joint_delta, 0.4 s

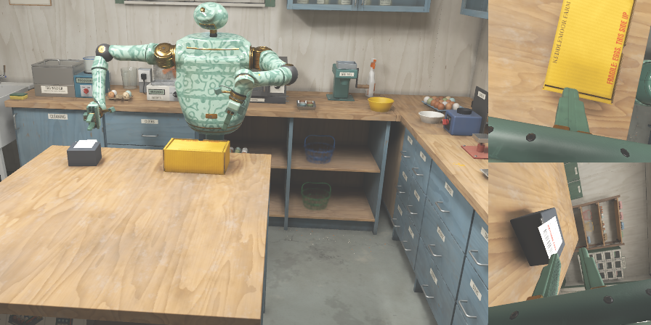R joints 58 99 -111 103 67 58 -107, 386 -532 130, 98 12 -14, 14 1 99, 28. L joints 89 28 -83 72 128 -94 -21, 567 106 195, 0 -37 -93, -100 2 -1, 0. Torso joints 382. Base. Camera 2509 285 764, -94 -5 -35, -6 100 2

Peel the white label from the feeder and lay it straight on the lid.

R478419470428511567467500 L500501500502500500501500 B500500500
